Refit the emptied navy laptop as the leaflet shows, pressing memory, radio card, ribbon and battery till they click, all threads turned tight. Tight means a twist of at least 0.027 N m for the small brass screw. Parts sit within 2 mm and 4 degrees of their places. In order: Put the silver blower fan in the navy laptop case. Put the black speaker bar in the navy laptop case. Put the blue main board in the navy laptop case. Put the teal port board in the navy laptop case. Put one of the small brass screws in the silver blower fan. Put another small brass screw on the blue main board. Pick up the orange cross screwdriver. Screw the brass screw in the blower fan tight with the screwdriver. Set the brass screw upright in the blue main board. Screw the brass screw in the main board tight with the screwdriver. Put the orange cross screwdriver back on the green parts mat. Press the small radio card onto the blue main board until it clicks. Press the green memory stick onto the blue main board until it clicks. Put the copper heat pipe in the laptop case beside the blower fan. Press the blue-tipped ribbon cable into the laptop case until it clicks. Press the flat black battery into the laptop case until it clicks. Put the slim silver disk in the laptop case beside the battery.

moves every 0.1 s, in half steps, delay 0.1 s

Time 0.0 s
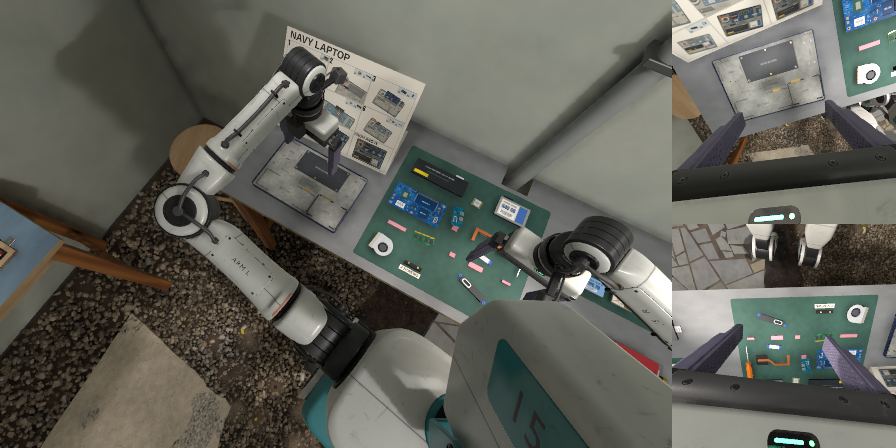C571 R592669281500600500422500563128e641612225 L489673356500600500578500438128e442624300

hold
R500494500 L500494500
R500480500e500482500 L500480500e500480500
R500464500e500464500 L500464500e500464500
R500454500e500456500 L500454500e500454500
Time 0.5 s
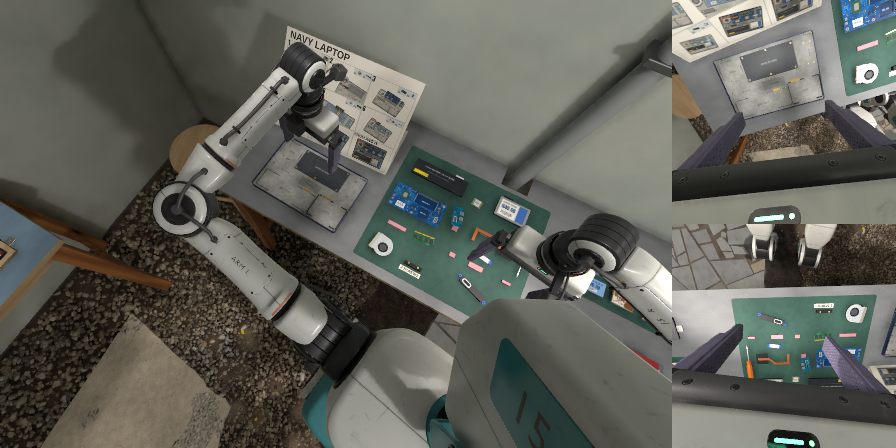C571 R592665282500600500422500563128e640610225 L489670356500600500578500438128e442622300

R500452500e498454500 L500452500e502454500
R500454500e498456500 L500454500e502456500
R500464500e502462500 L500466500e498464500
R500482500e504474500 L500482500e496478502
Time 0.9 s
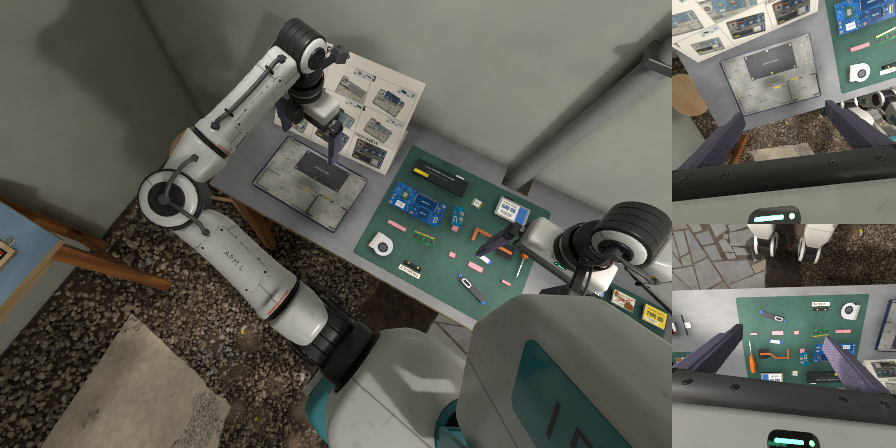C571 R592655281500600500422500563128e640600225 L489659356500600500578500438128e443612300

hold
hold
hold
hold
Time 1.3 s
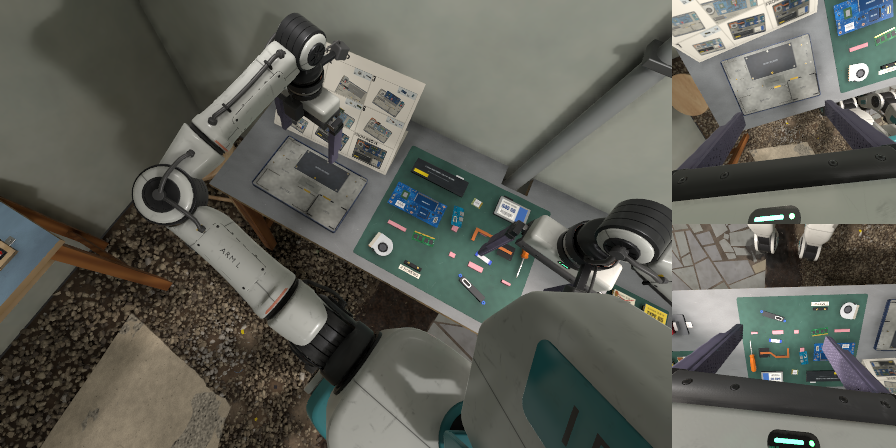C571 R592654282500600500422500563128e641597225 L489658356500600500578500438128e442609300

R515514477500530500460 L502500470e487496481
R535532452500560500460 L502502436e472486456
R548544433500570500460 L501502412e465482440
R552550425500572500500 L500504402e466486434
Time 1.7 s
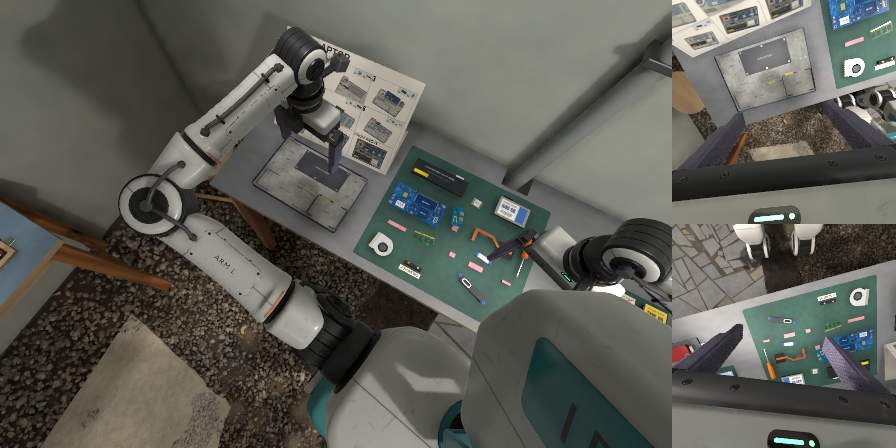C571 R597659275500600500443500582120e645597220 L489659347500600500578500437128e439608296

R552552425500574500469 L500508398e468490432
R552552425500574500500 L502508398
R554552423498574500500 L502506398
R554552423498572500500 L502504400
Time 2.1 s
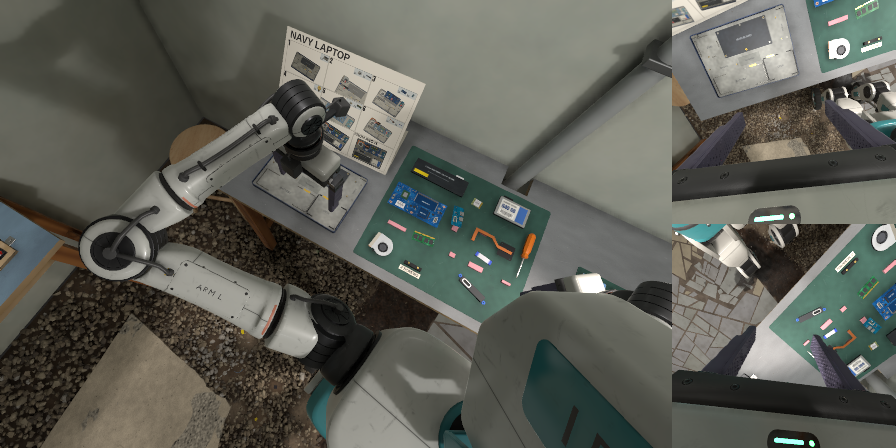C571 R609670258500600501496499600088e656599203 L489660325500600501578500438128e432605280

R552552425498572500500e529520412 L501504408
R554552425500574500500e523524405 L504504426
R554552423500574500500 L525508479496494494500
R554552425498572500500 L548510531495488486500
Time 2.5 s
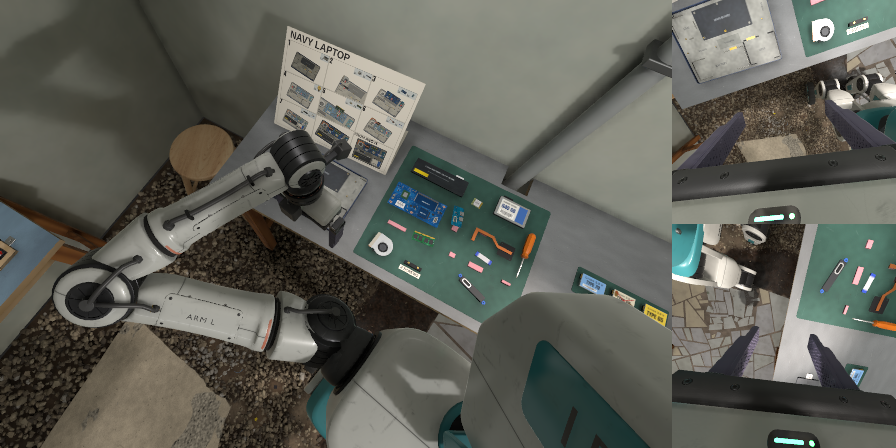C571 R622684239500600501556499583078e665607177 L492662308502600501579499439128e428605267

R554554427498572500500 L559512555491484479500
R554554425498574498500 L559512557491480477500
R552552423498574498500 L559510553491478475500
R552550423498572500500 L561508554490476473500
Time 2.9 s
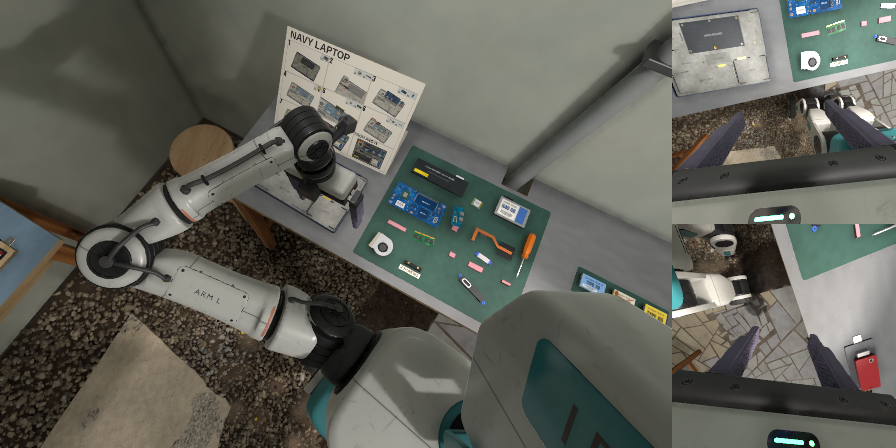C571 R632694224500600501588500547078e666617160 L503664319516599496585484450128e430607278

R552550429500572500500 L561510554490476473500
R548548433498570498500 L559510553489478475500
R539542444498564498500 L559508553487480475500
R530534460498554498500 L559508555485480475500
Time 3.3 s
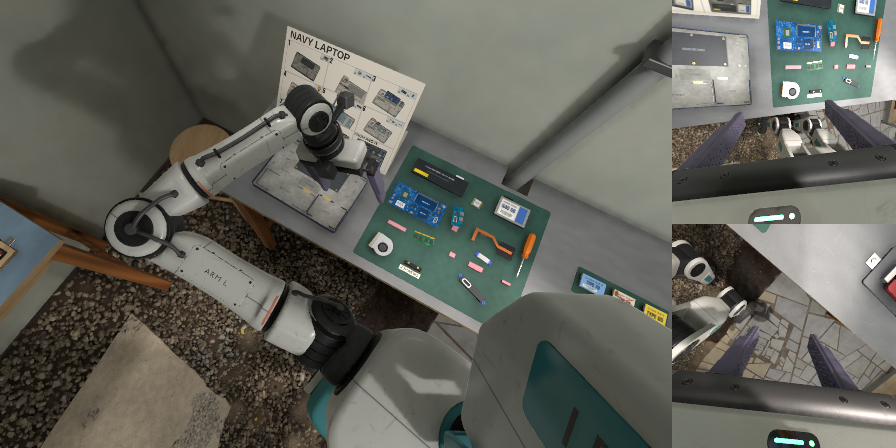C571 R643705209500600500600500494078e658633137 L516666330536593491587463467128e433613289

R517518479498532498500 L559510555485478477500
L559510553485480477500
R500500500500500500500 L553506547483480477500
L548504543483482477500
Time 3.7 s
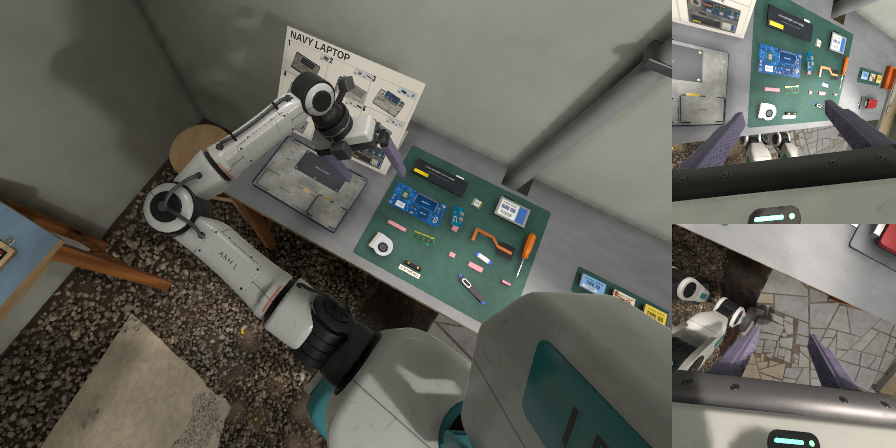C571 R646708205500600500597500475078e654637131 L529668342554583487582445486128e438625301

L540504536487486481500
L532504530491490487500
L519500517
L506500506500498498500
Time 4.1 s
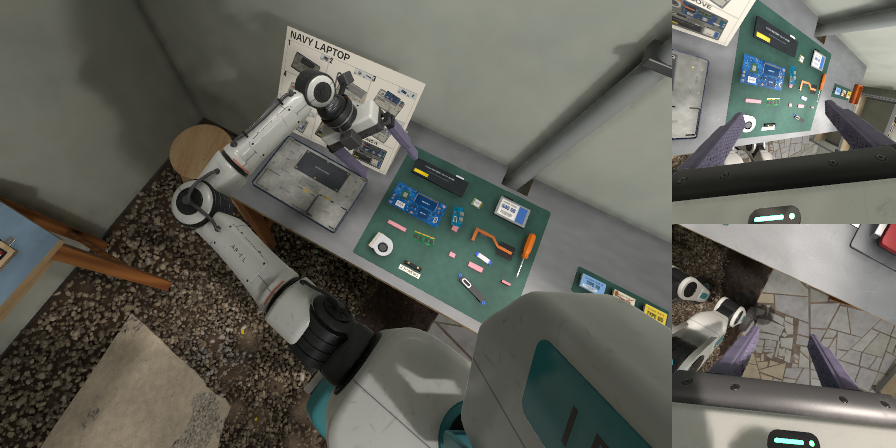C571 R646709205500600500597500475078e654638130 L537669349565575484575434500128e442637307

hold
hold
hold
B500500503
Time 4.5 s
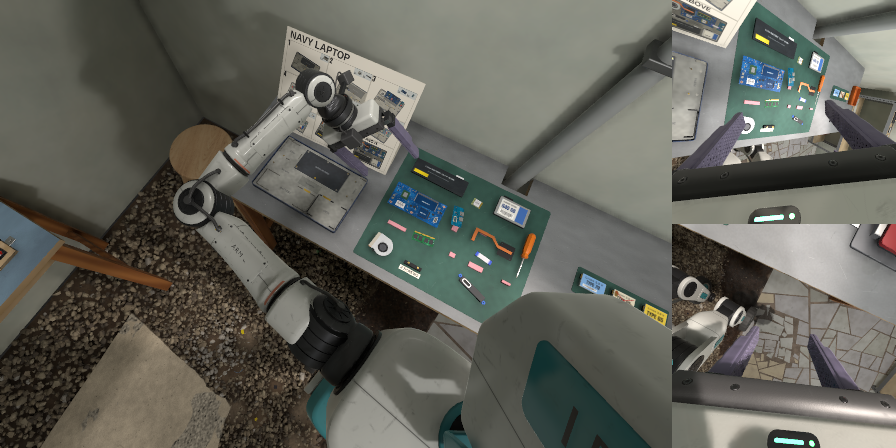C571 R646708205500600500597500475078e654638130 L537669350565574485575434500128e443638307

B500500508
B500500514
B500500520
B500500526
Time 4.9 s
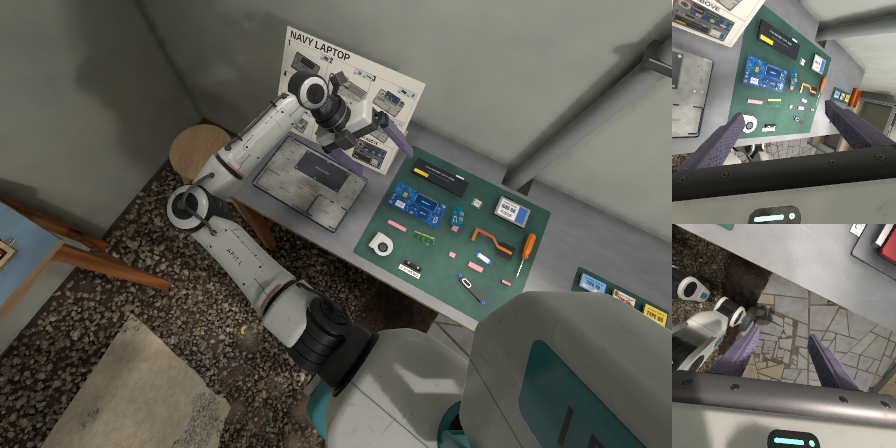C571 R646709208500600500598500478078e656638133 L533669350566574487575434502128e440638305

B500500532
R500500502 L498500500 B500500537
B500500542
B500500546
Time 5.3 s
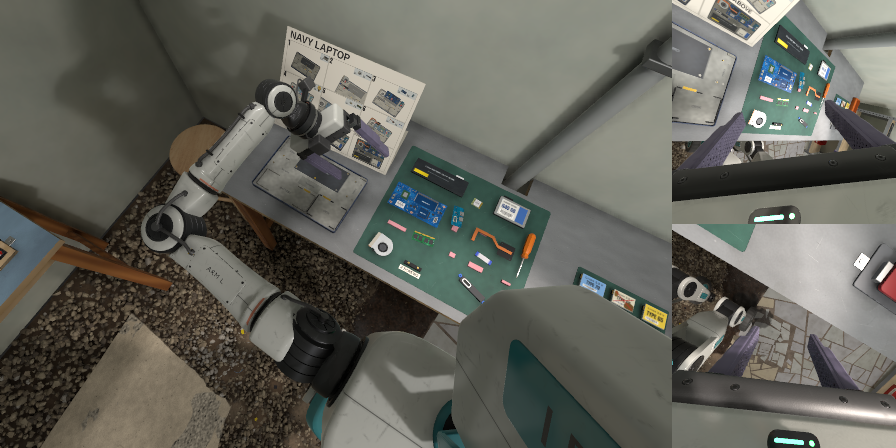C571 R645709222500600500599500490078e664637149 L515669348567574495574434511128e428638292

B500500551
B500500556
L498500500 B500500561
B500500565
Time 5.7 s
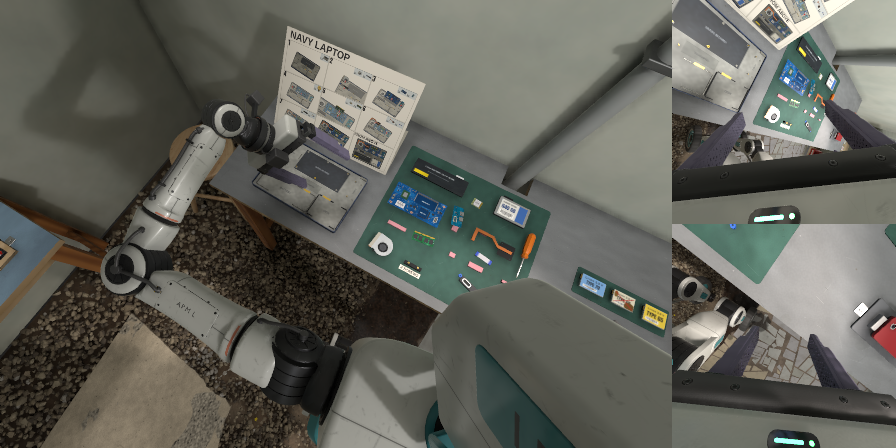C571 R641709240500600500600500507078e672637172 L491669342567574506571434524128e415637272

B500500568
B500500571
R500500502 B500500574
B500500577
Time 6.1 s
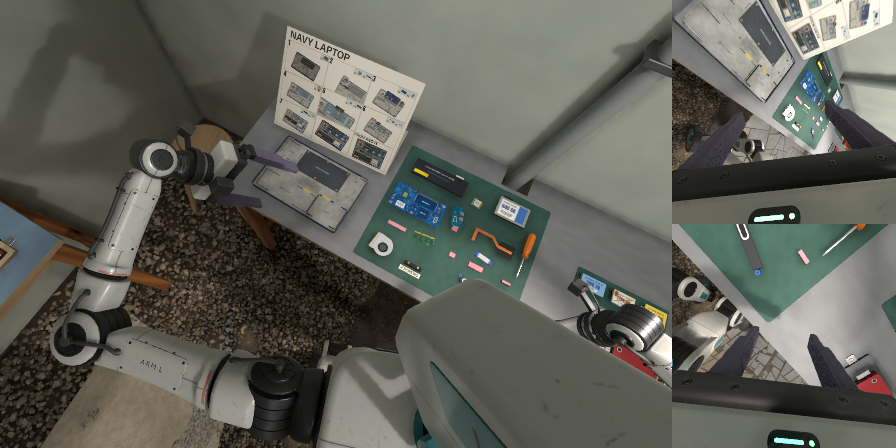C571 R632709258500600500597500526078e676637194 L466669331564574519565434537128e406637251

B500500579
B500500581
L500500498 B500500583
B500500584
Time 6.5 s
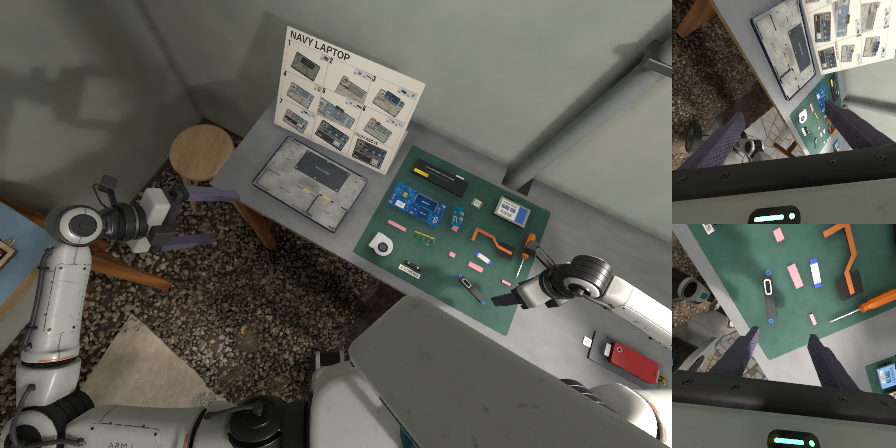C571 R617709280500600500587500548078e675637228 L438669310558574534554434552128e399637218

B500500584
B500500584
B500500584
B500500583
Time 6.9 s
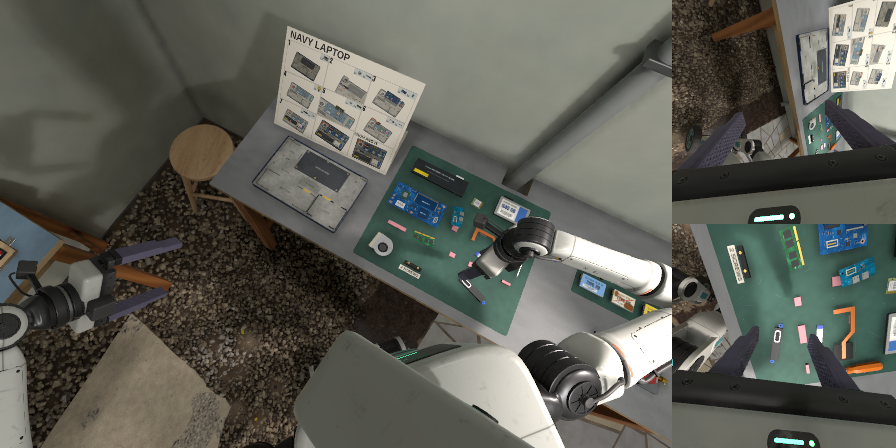C571 R592709300500600500570500572078e660637270 L412669277545574549537434565128e402637173

B500500582
B500500581
B500500580
B500500577
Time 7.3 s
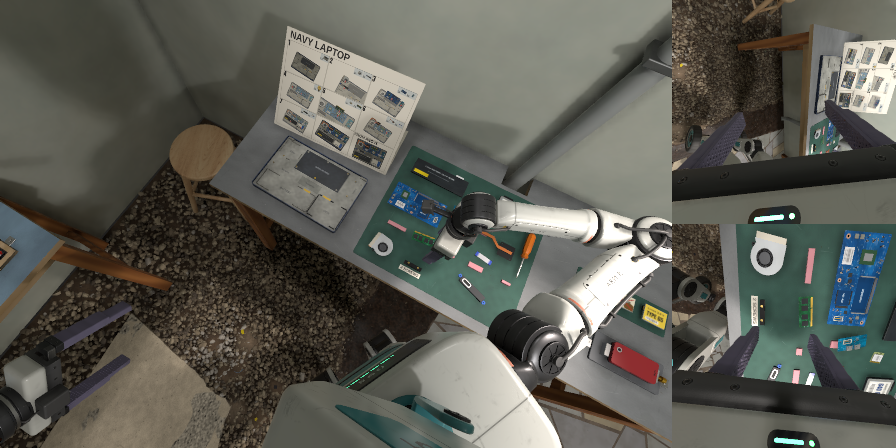C571 R570709309500600500552500585078e646637292 L400669247534574558522434572128e411637148

B500500574
B500500572
B500500569
B500500564
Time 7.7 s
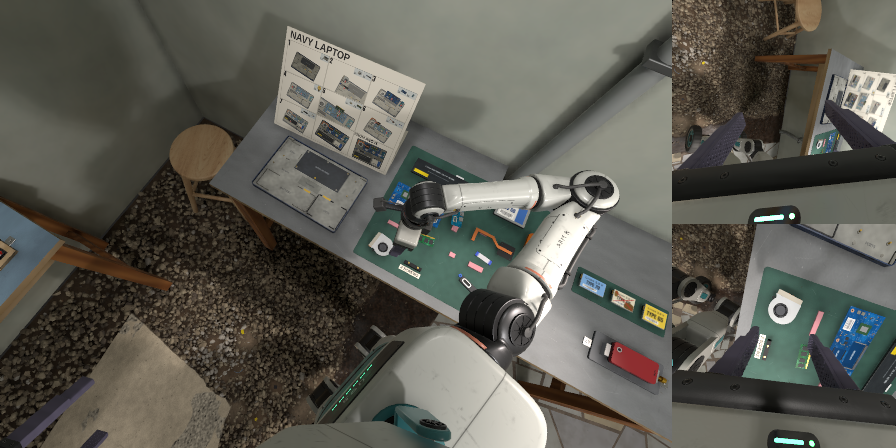C571 R543709314500600500529500596078e617637319 L394669211518574565503434575128e432637115

B500500560
L500500502 B500500556
B500500552
R502500500 B500500547
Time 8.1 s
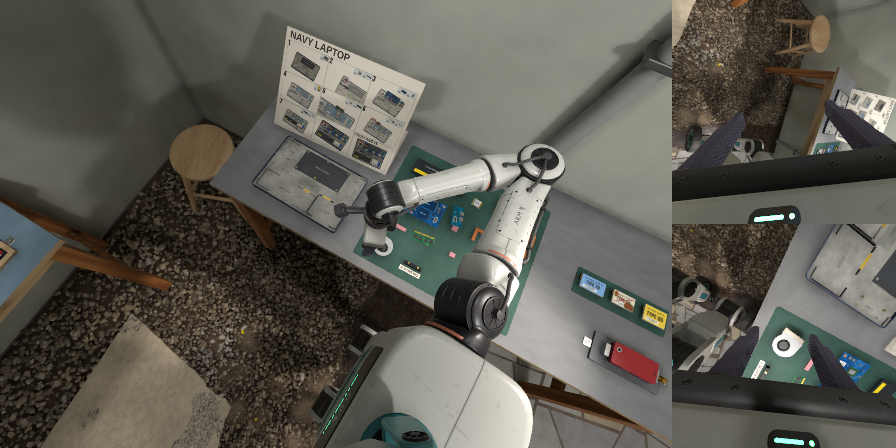C571 R524709313500600500512500599078e596637331 L395669186506574567490434574128e449637098

B500500542
B500500537
B500500532
B500500526
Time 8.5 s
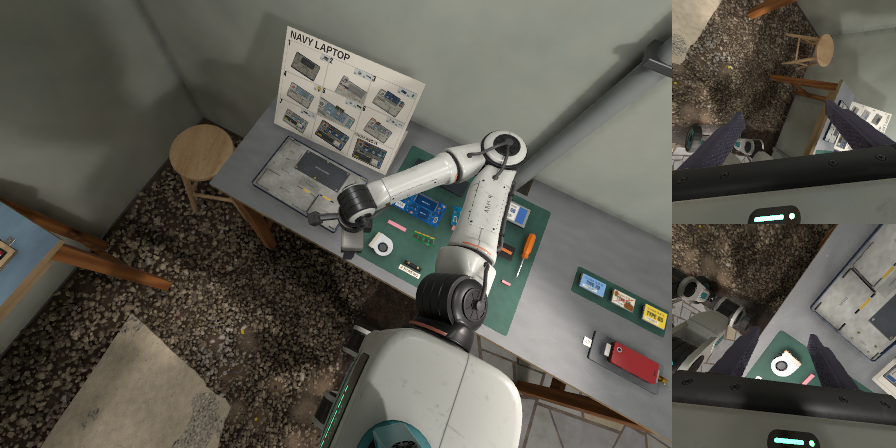C571 R513709311500600500502500600078e585637336 L398669171499574567482434573128e460637091

L500500502 B500500520
B500500515
R502500500 L500500502 B500500509
B501500503
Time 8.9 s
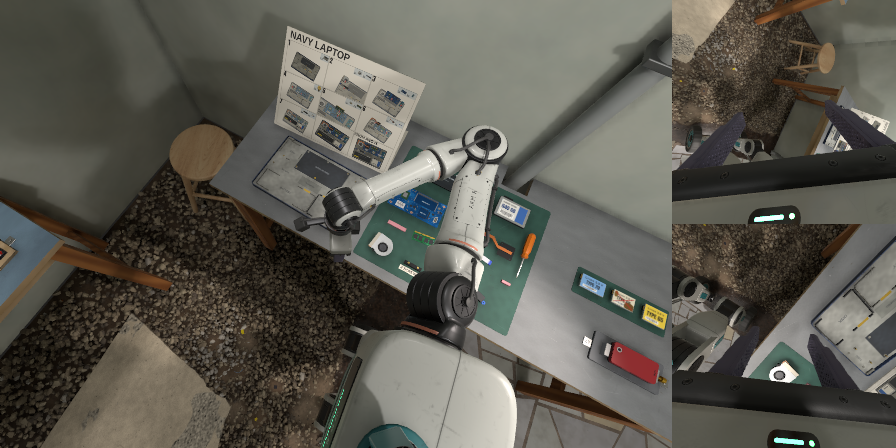C571 R506709310500600500496500600078e575637339 L400669163495574567478434572128e468638085

B506500500
B516500500
B528500500
B538500500
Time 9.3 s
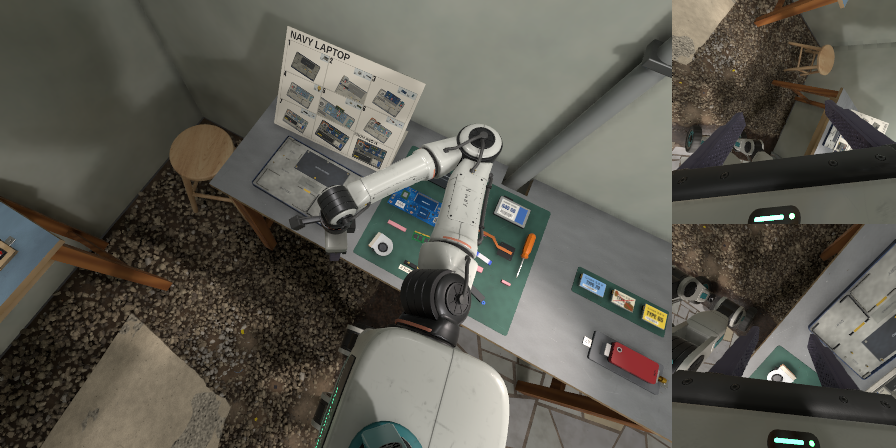C571 R501708312500600500496500600078e570638341 L394669166495574567478434572128e462638088

B547500500
B554500500
B560500500
B563500500
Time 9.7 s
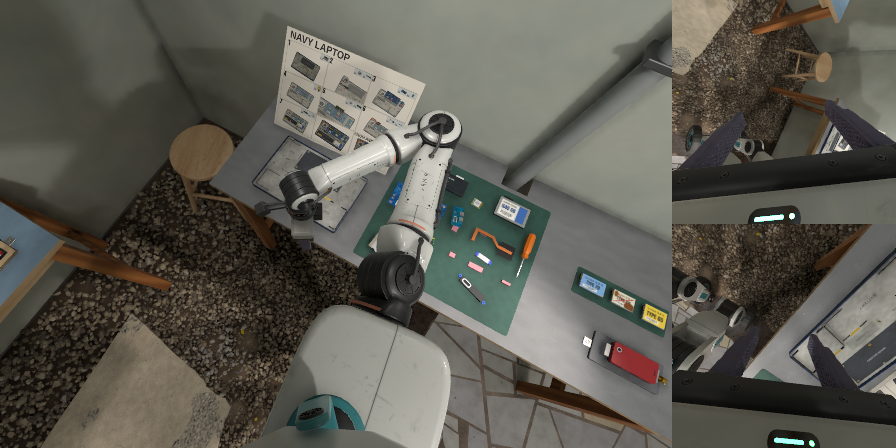C571 R482708319500600500496500600078e554638348 L376669173495574567478434572128e447638094

B565500500
B565500500
B564500500
B560500500
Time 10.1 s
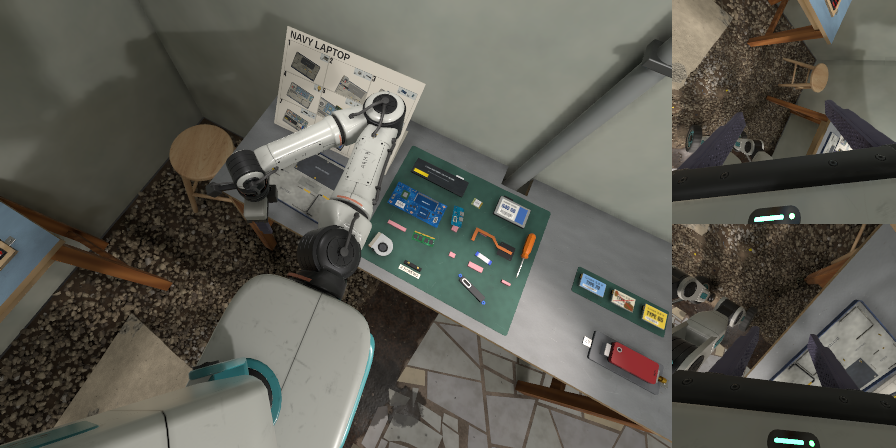C571 R455709330500600500496500600078e528638358 L349669184495574567478434572128e420638104

B554500500
B547500500
B538500500
B529500500
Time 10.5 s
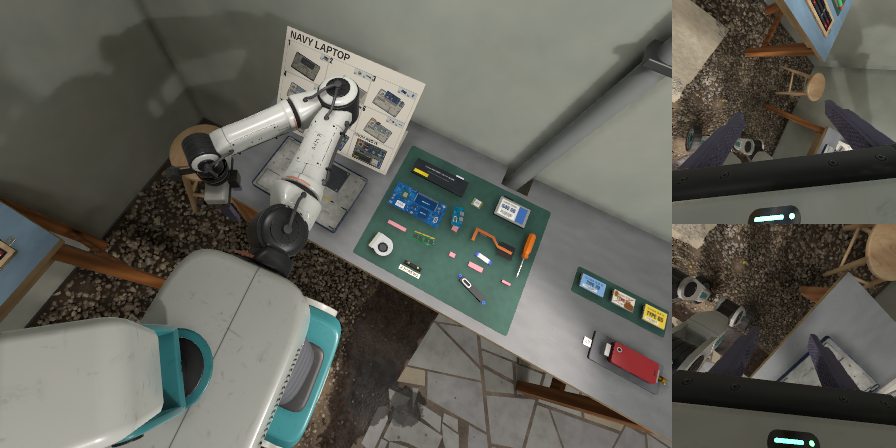C571 R434709339500600500496500600078e505637367 L327669192496574567478434572128e397638114

L502498500500500500500 B518500500
B508500500
B501500496
B500500489
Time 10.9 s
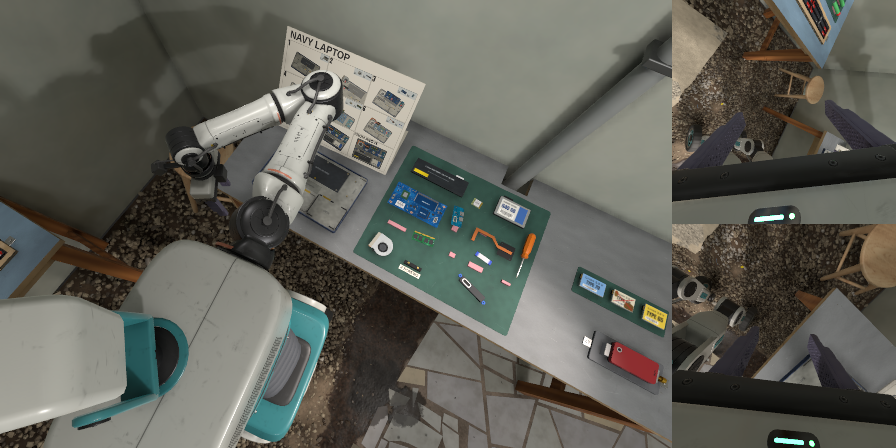C571 R428709341500600500496500600078e497637370 L321669196496574567478434572128e388639117

B501500480
L500502500 B502500472
L500502502 B502500464
R502500500 B503500456
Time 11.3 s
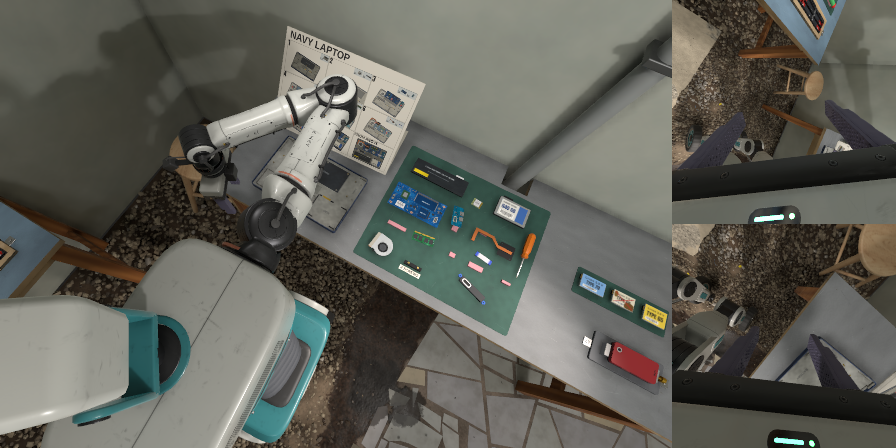C571 R435709343500600500503500600078e504638368 L318669205500574567483434573128e382638121

B504500449
B504500442
L500500502 B504500437
R502500500 B504500432
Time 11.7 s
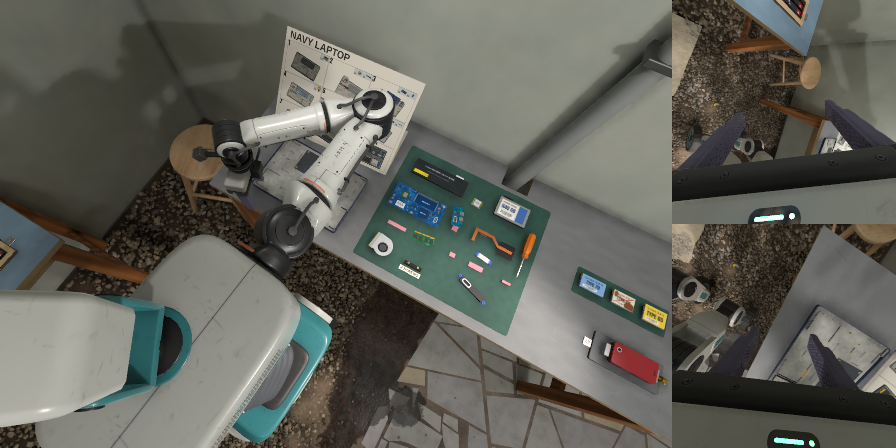C571 R451709346500600500519500598078e522638360 L313669229511574566495434575128e364639135

B504499427
B504499424
B505500421
B505500420
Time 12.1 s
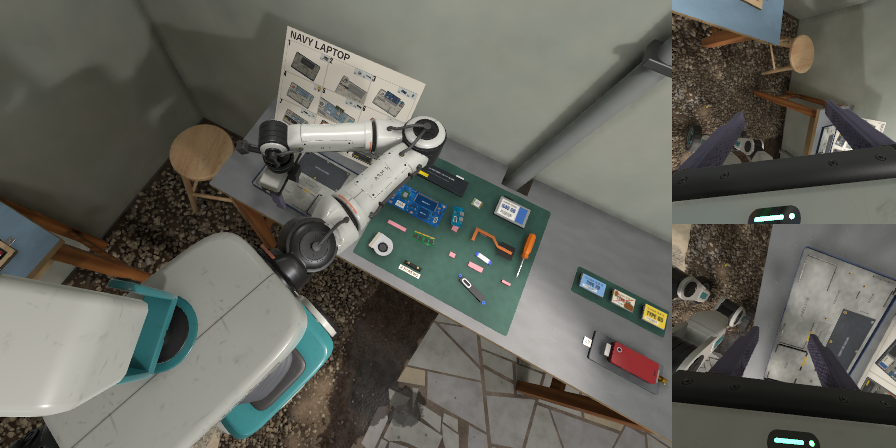C571 R478709346500600500543500590078e553638339 L315669268528575561515434574128e337639167

B505500419
B505500419
B505499420
B504499423
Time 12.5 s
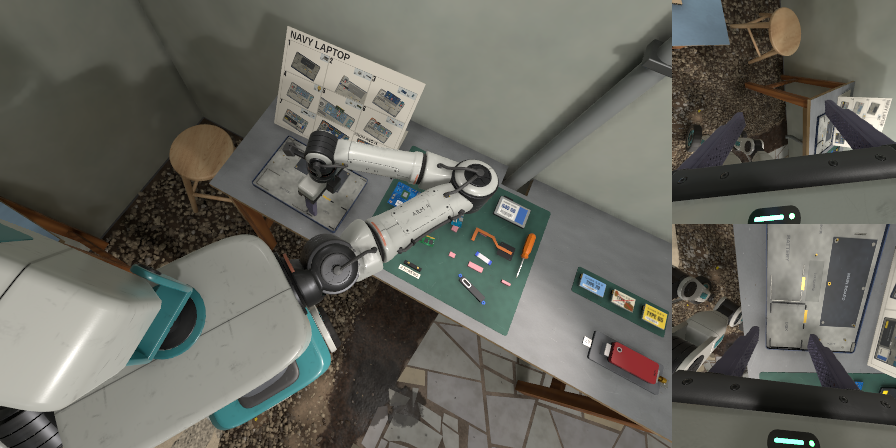C571 R499709340500600500562500579078e568638320 L323669299540575553530434569128e324639192

B504500426
B504500429
B504500434
B504500439
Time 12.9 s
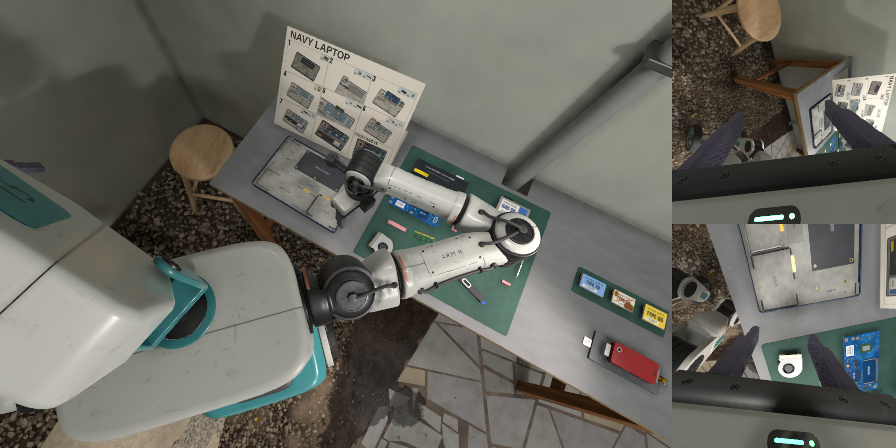C571 R520708329500600500578500563078e583638293 L339669329551575543545434561128e316639225

B503500445
B503500452
B503500460
L498500500 B502500467
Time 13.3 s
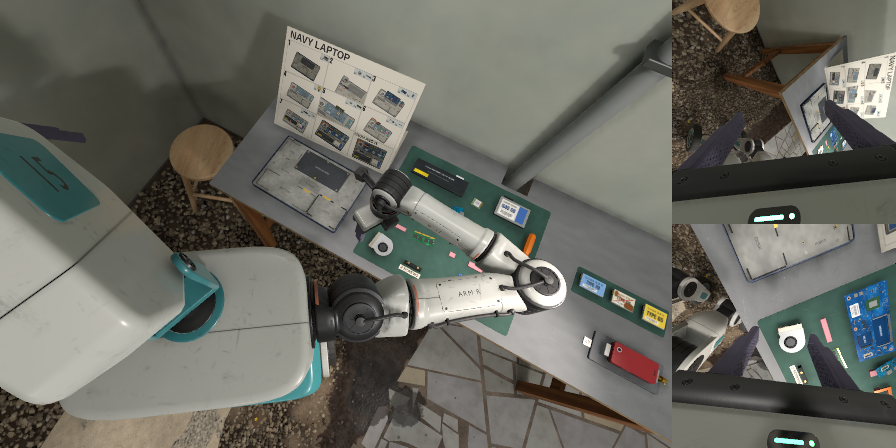C571 R532709319500600500587500549078e589638272 L354669348557575534554434552128e315639250

B501500475
R500498500 B501500484
R498498502 L498500498 B501500493
hold
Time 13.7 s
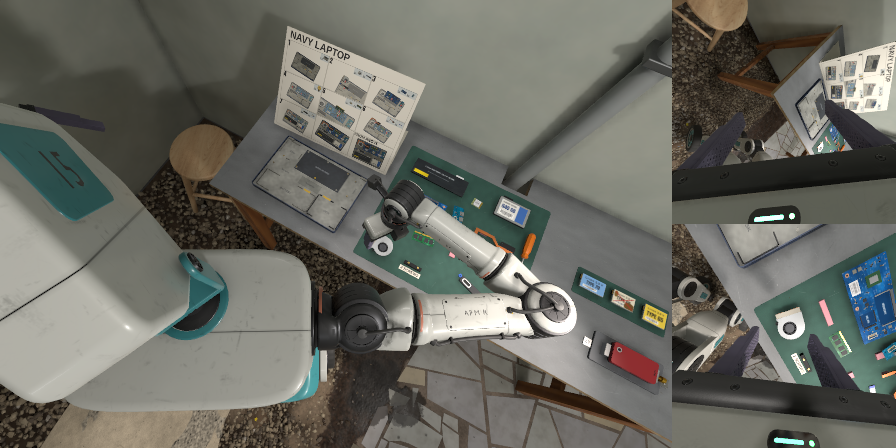C571 R537708314500600500590500543078e591638262 L361669355559575530558434549128e316638262

hold
hold
hold
R506524498500502500500
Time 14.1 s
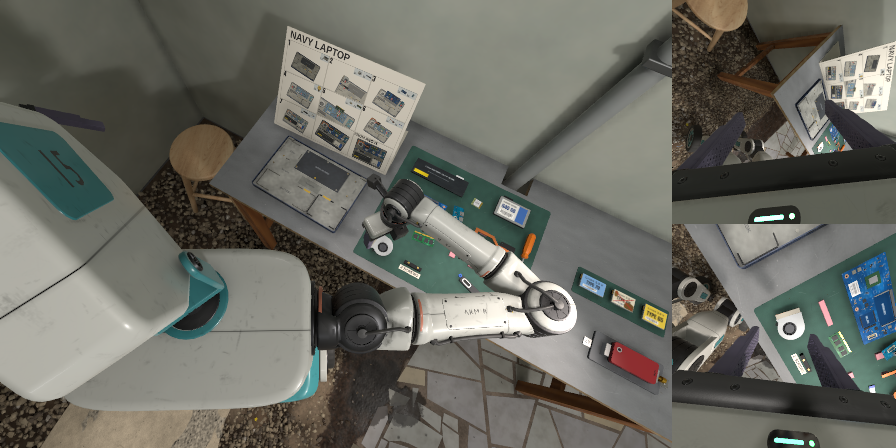C571 R537708314500600500590500543078e591637262 L361669355559574530558434549128e315638262

R514548495500504500500
R518562493500506500500
R518566493
R514560495500504500500
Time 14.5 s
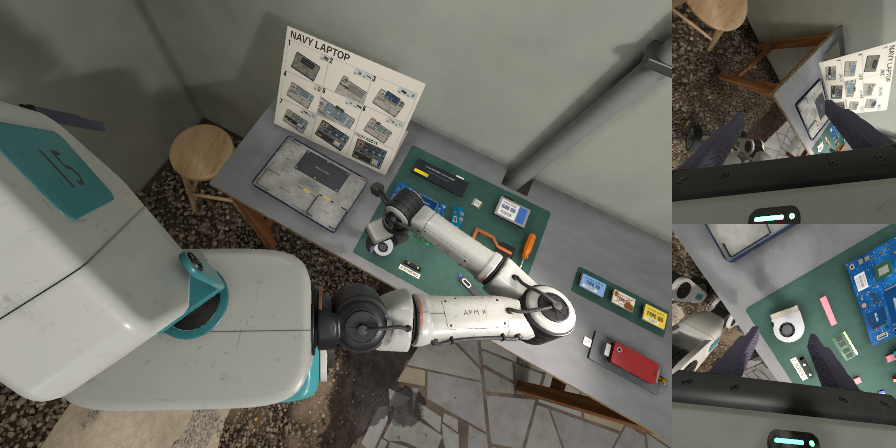C571 R540719313500600500591500540078e591639260 L361669355559574530558434549128e315638262

R510548497502506500500
R504534500
R500524500
R500516502
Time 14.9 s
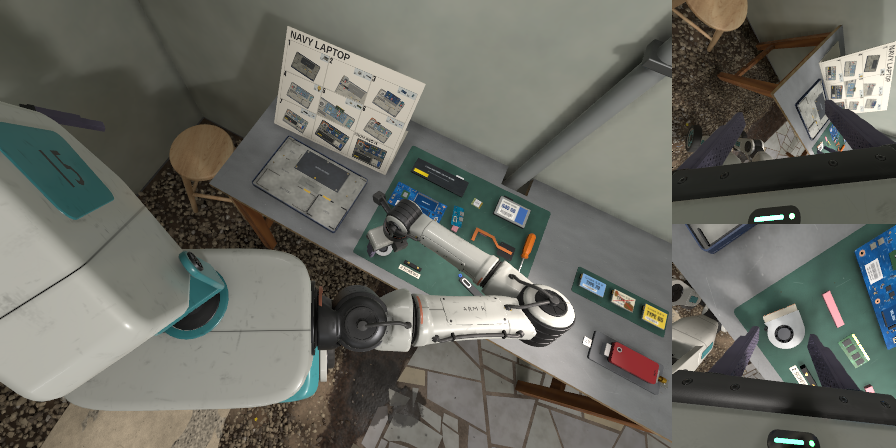C571 R542729313500600500593500538078e591639260 L361669355559574530558434549128e315638262

R500510500
hold
hold
R500500500500500500478
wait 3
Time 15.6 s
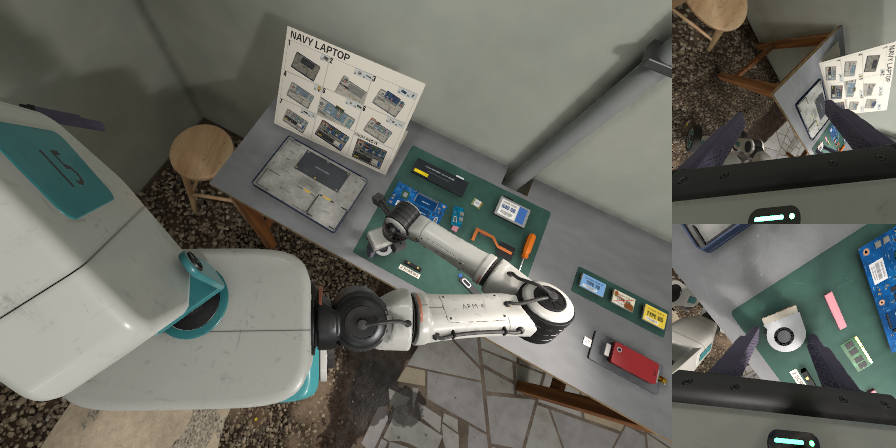C571 R542731313500600500593500538078e591639262 L361669355559574530558434549128e315638262

hold
hold
hold
hold
R500492500500500500490
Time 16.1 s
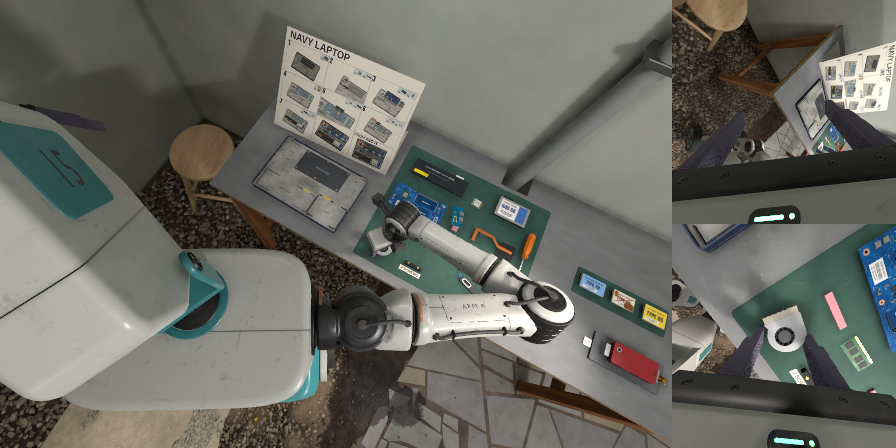C571 R542731313500600500593500538063e591639262 L361669355560574530558434549128e315638262

R498480502
R491460510
R481446523500498500500
R457456546
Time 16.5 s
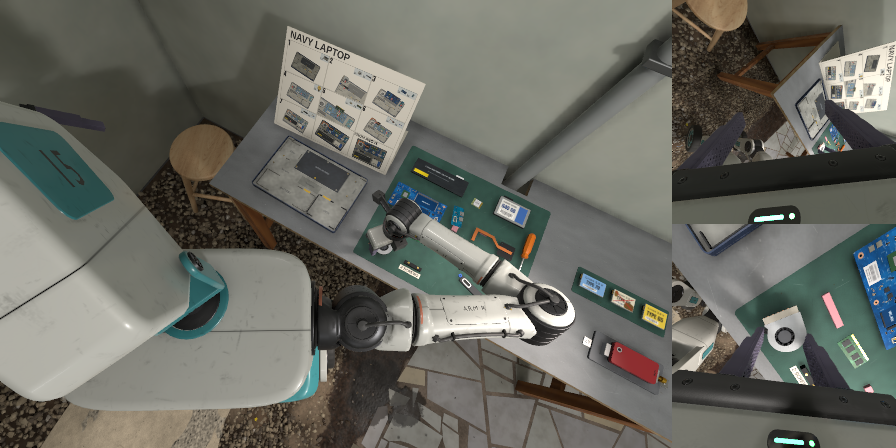C571 R541726314500600501593500538063e591639261 L361669355559574530558434549128e315638262

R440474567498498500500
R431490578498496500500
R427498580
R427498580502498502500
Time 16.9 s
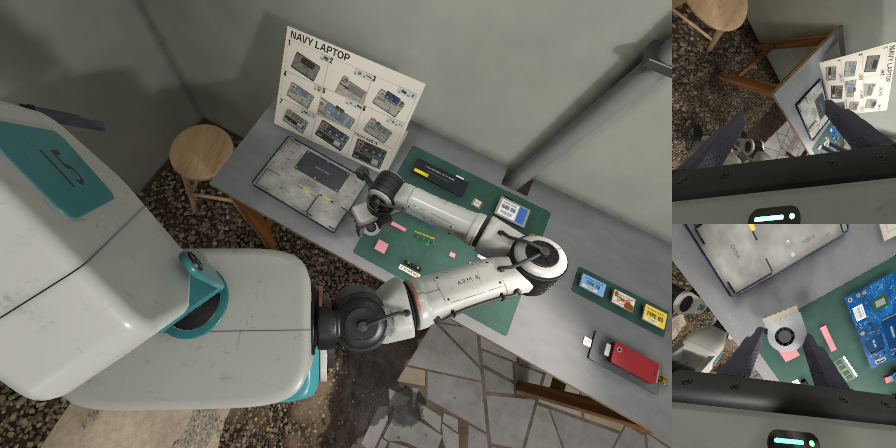C571 R527719329501600499592500540063e584629291 L361669355559575530558434549128e315638262

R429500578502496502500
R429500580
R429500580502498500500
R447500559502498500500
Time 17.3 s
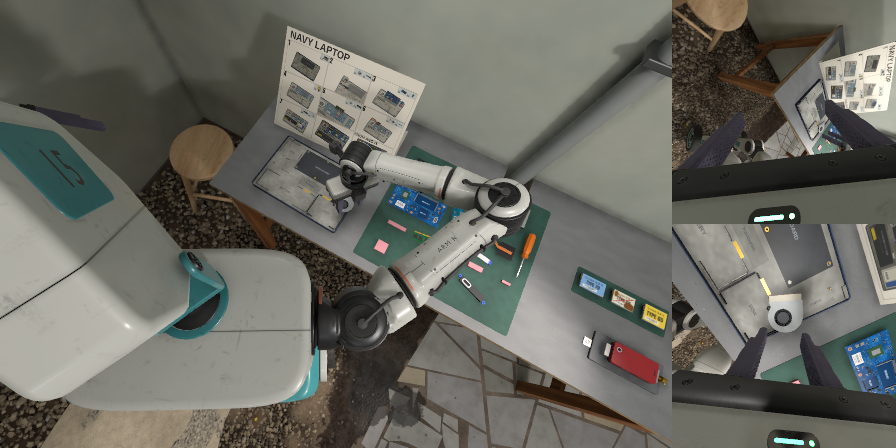C571 R513719344500600499591500542053e574627307 L361669355559575530558434549128e315638262

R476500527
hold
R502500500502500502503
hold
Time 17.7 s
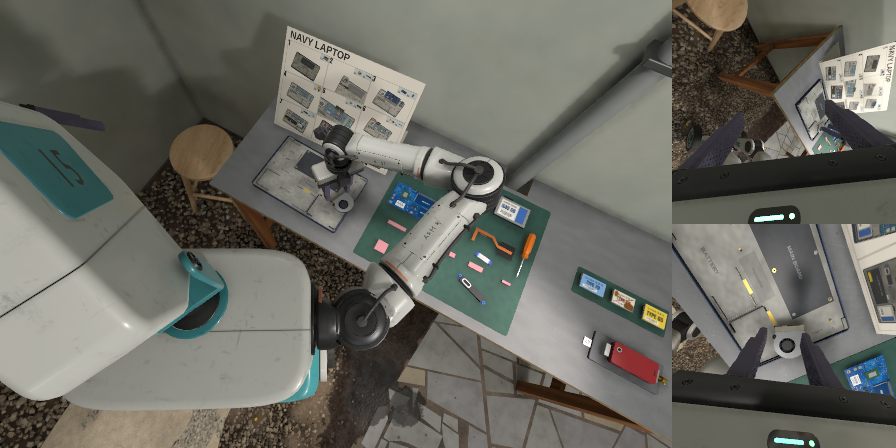C571 R506719352501600500590500543053e566627315 L361669355559574530558434549128e315638262

R500500500500500500525
R506504492500510500500
R513510485500522500500
R517514481500528500500
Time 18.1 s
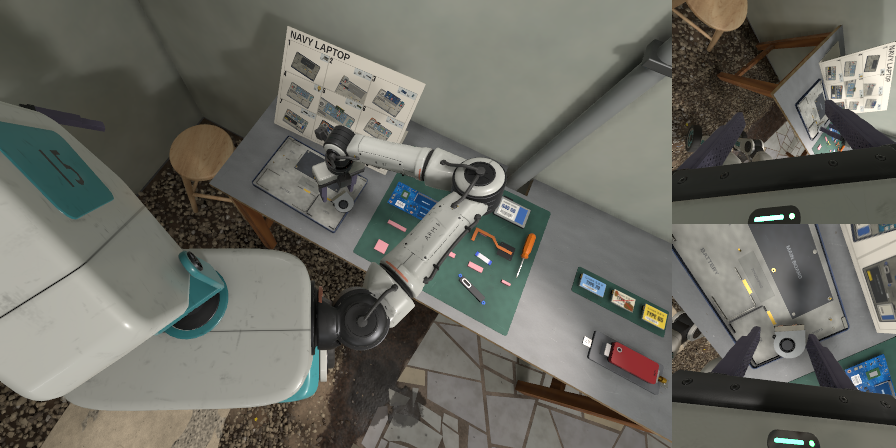C571 R507720352500600500592500540079e567627314 L360669355560574530557434549128e315638262

R519514481500530500500
R519512481500528500500
R517512481500524500500
R511508489500514500500
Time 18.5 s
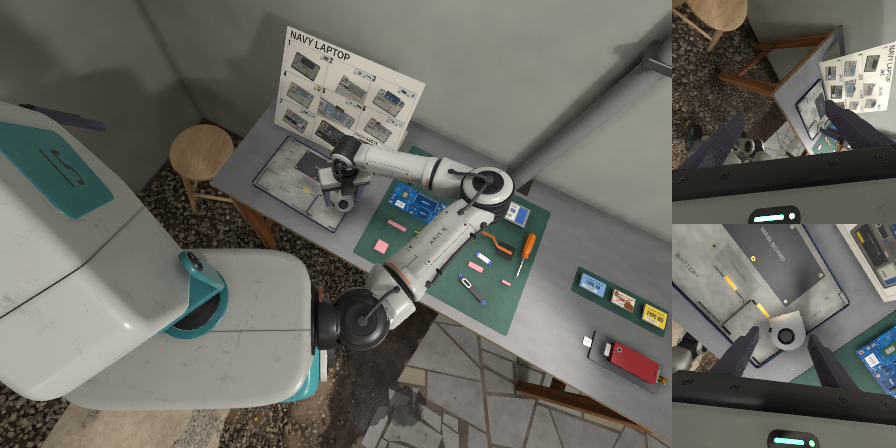C571 R511722347500600500598500519078e571629311 L361669355560574530557434549128e315638262

hold
hold
R500508500498500492500
R498518500497500486500
